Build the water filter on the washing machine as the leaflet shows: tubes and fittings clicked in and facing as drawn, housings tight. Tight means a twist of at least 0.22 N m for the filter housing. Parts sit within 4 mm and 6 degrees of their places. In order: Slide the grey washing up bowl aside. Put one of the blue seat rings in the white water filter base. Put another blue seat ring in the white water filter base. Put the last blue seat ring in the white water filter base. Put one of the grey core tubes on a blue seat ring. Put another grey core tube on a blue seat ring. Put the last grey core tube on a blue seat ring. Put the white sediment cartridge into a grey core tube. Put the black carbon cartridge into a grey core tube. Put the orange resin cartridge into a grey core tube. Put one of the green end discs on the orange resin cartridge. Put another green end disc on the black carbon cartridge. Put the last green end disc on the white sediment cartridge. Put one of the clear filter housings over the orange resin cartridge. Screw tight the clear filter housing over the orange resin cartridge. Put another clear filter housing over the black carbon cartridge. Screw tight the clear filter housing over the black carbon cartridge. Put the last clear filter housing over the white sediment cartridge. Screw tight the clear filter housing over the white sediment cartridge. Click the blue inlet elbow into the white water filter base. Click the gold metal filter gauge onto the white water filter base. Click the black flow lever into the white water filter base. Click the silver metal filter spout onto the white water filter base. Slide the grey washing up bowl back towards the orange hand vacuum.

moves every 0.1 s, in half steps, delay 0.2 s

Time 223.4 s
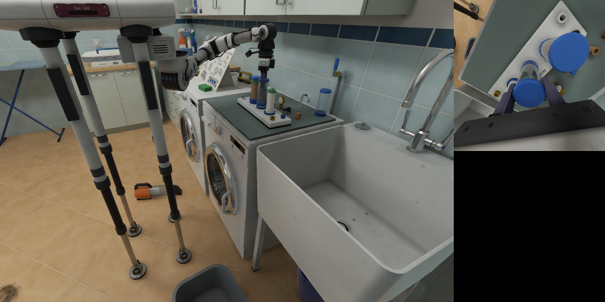C532 R545576519500600499538501593052e481538581

hold
R500502500502500501512
hold
hold
hold
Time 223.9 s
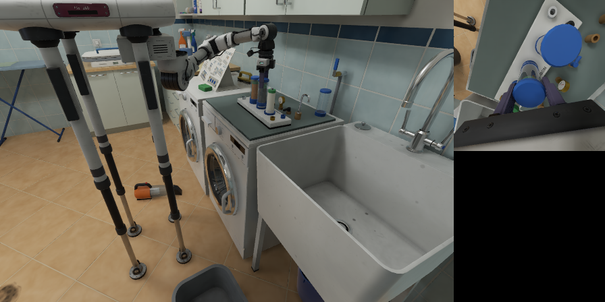C532 R545576519500600499543501590052e481538581

hold
hold
R500498500500494500500
R500500500500474500500
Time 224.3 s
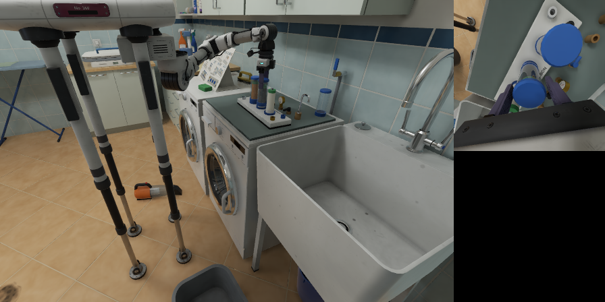C532 R545576519500600500543500590064e481538581

R500500500500450500500e490478498
R500500500500420500500
R500500500500396500500e484458492
R500500500500386500500
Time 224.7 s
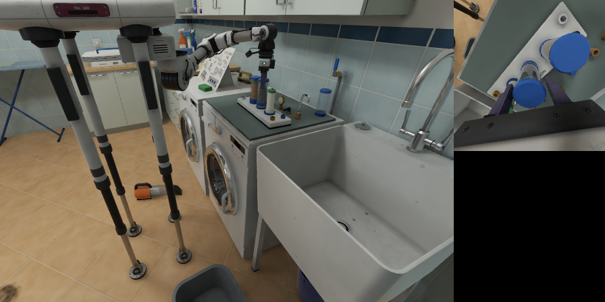C532 R545576519500600499507501600064e479534580

R499500502500384500500e491480495
R500500500499384502500
R500500500499384502500e500500500
R500498500502384501500e503508503
